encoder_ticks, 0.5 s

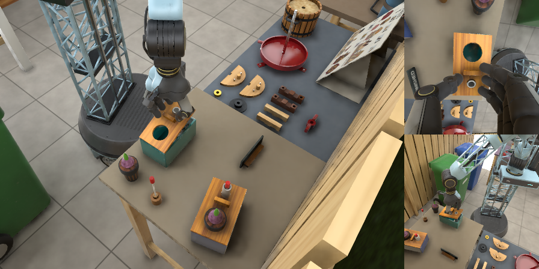R joints 26 44 -30 101 28 48 127, 510 -481 166, -5 6 -100, -96 27 6, 41, tips 0 -31 176, 30 25 178, 0 33 179, -30 27 177. Torso joints 619. Camera 775 -1031 901, -17 55 -82, 95 32 2
2339,2551,1710,3193,2370,2589,3489,41,0,-31,176,30,25,178,0,33,179,-30,27,177,619

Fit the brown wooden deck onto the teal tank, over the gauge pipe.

2332,2536,1700,3190,2361,2607,3495,48,0,-36,176,30,34,178,0,35,178,-30,34,178,619
